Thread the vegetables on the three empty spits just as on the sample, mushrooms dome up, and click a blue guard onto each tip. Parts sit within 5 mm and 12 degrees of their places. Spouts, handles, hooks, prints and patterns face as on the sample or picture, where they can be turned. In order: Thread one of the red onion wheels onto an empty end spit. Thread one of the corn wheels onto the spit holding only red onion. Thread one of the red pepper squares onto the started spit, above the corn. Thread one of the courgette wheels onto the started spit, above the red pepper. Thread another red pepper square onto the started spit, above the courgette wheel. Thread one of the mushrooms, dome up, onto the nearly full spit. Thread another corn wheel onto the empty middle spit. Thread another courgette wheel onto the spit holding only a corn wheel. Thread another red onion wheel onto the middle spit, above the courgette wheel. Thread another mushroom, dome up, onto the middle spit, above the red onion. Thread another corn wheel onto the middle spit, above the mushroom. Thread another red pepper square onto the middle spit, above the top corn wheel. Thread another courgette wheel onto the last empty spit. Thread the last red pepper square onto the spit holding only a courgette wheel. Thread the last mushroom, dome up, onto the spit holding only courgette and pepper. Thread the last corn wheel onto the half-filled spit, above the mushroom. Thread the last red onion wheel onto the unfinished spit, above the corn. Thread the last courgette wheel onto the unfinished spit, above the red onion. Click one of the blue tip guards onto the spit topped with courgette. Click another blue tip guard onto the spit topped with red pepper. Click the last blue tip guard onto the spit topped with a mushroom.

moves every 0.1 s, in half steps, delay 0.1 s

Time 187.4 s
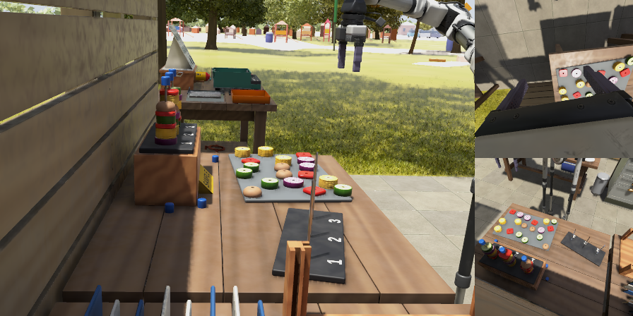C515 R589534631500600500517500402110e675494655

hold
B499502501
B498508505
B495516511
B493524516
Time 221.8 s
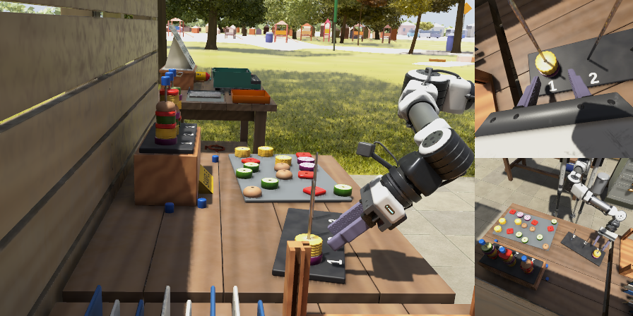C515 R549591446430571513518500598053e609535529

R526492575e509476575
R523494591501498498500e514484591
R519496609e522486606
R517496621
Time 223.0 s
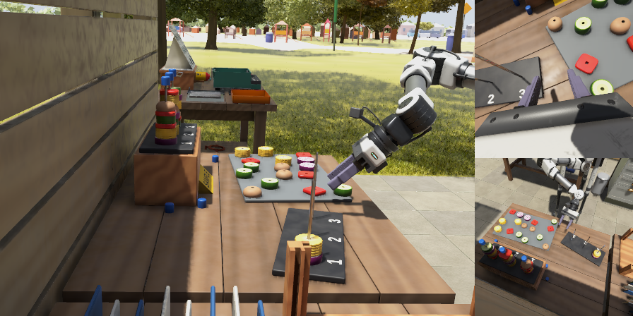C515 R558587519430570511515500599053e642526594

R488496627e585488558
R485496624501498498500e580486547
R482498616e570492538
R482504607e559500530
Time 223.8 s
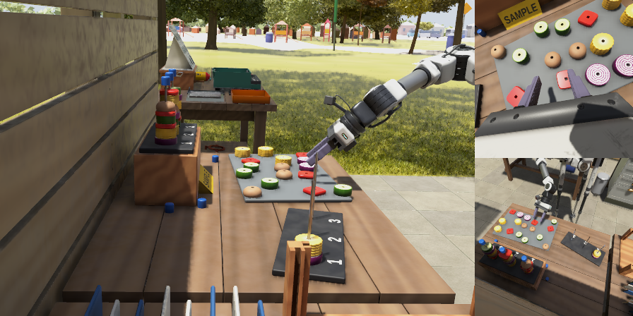C515 R552589564430571510514499599053e665526608

R498530514e501518503
R499518506
R500508500
hold
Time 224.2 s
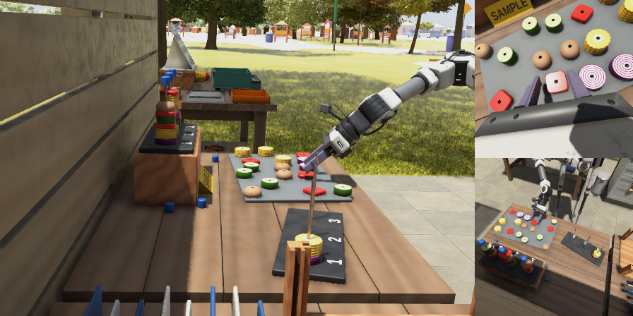C515 R552595567430571511514499599053e666529609

hold
R500500500
R500502500
R500506500499496502500
R499508502499494502500
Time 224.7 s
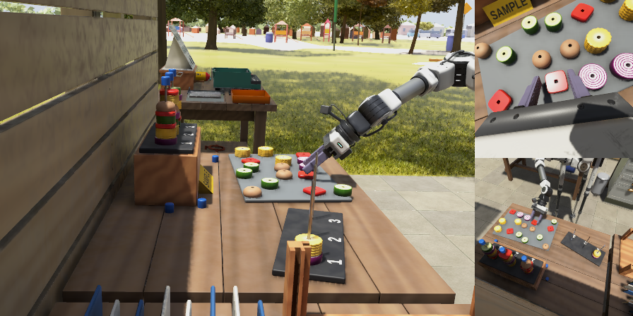C515 R552595567430571510513499599053e666529609

R501510503500496500500
R502512501500496500500
R500512500
R500512500
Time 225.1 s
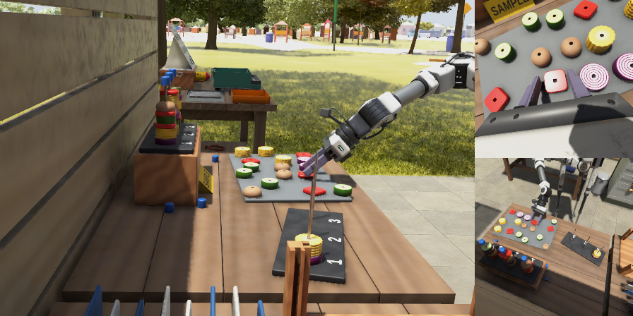C515 R552598567429570508510500599053e667531610

hold
hold
hold
R500500500501500498485
hold
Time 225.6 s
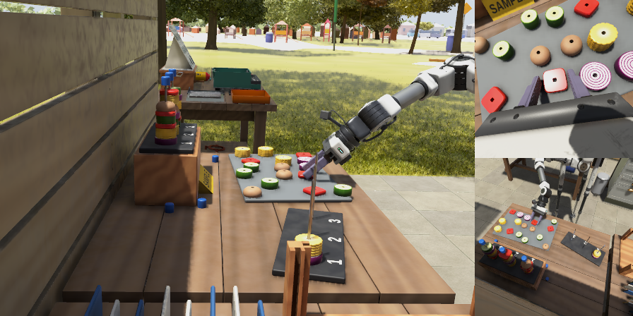C515 R552599567429570508510500599053e666531610

hold
hold
hold
hold
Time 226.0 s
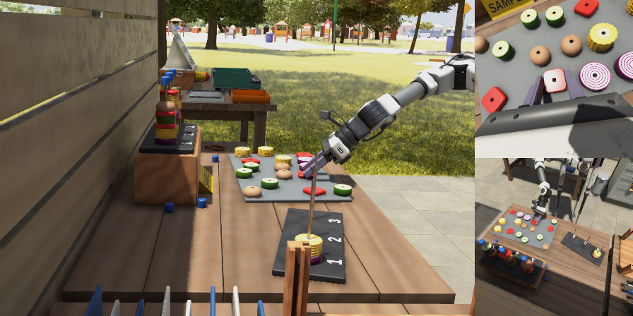C515 R552599567430571508510499599041e666531609

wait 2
R500488500
R500474500
R500456500
R499444497
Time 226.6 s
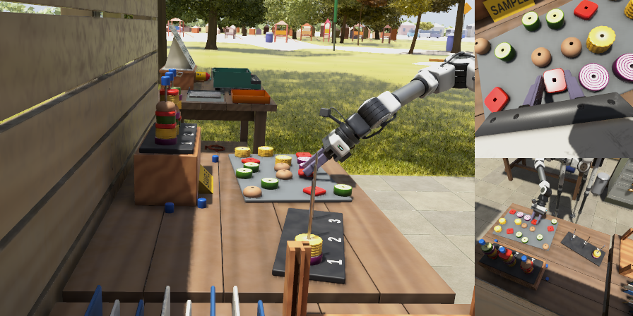C515 R552595567430571508510499599041e667528609

R499440493e503456493
R498442486e500456491
R497444479500502500500e494462488
R494446471e489464486
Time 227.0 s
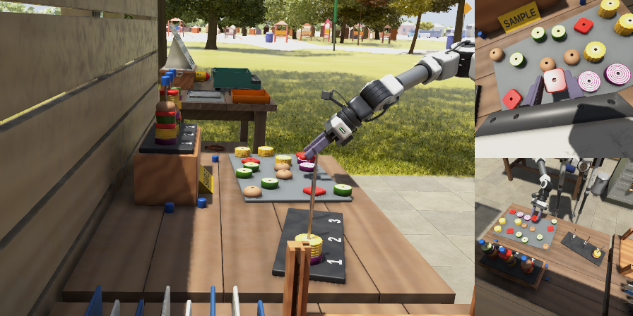C515 R551582565430571508510499599041e667519607

R494450462
R495452455
R493456450e476484484
R493460446500502500500e468510489
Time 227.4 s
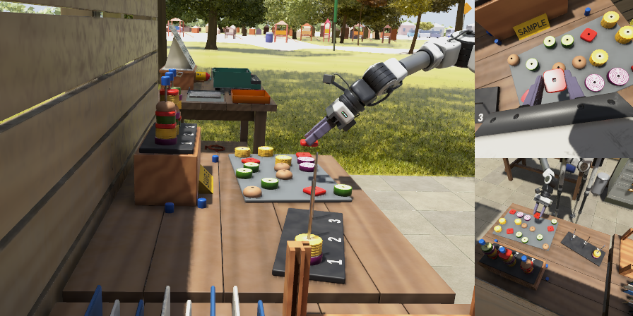C515 R550572556430571509511499599041e663513604

R490464438e459508483
R491466431
R489468426499502502500
R489474421
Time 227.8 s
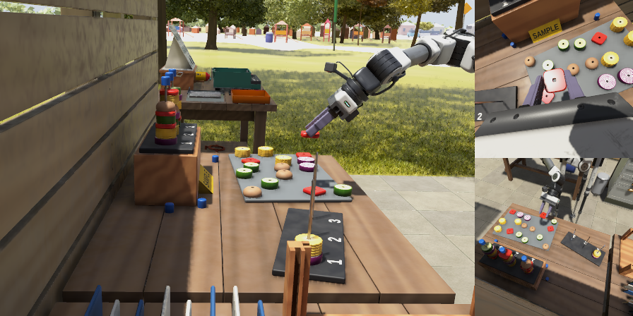C515 R549564543430571509512499599041e654512599

R489478417500502500500e439514464
R489478413e434518457
R487484403500502500500e432502443
R486484391
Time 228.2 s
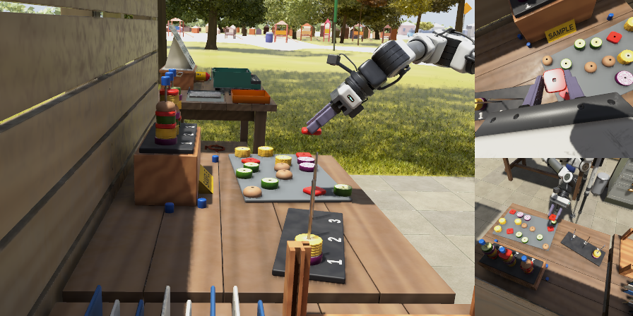C515 R546559524430571510514500599041e640514589

R484486386500502500500
R483490383500502500500
R483492379500502500500
R484490375499502502500
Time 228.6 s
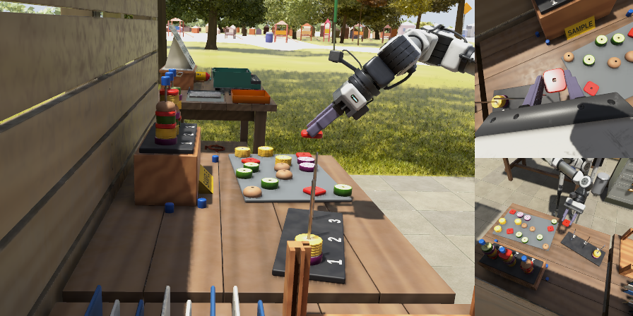C515 R543557500430571511515499599041e626512570

R483490372499502502500
R483490372500502500500
R483492372500502500500
R484494375
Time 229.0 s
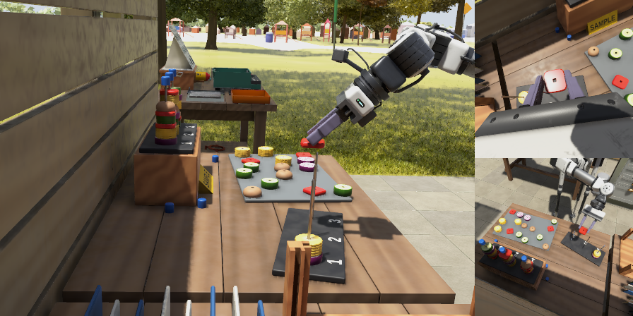C515 R539555473431571512517499599041e615512545

R485498382
R486502396
R490510420499502502500
R493518446
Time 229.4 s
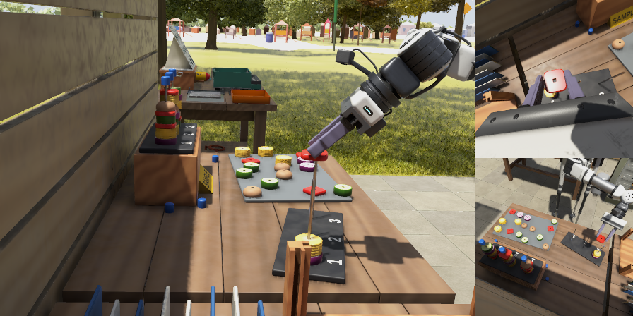C515 R537555448431571513518500598041e612515523

R495518473
R497516492500498500500
R500512500
R500510500
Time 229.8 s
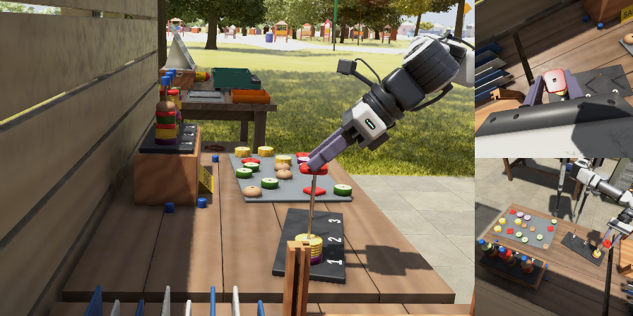C515 R536558443431571513518500598041e612517519

hold
hold
hold
R500502500
R499506502
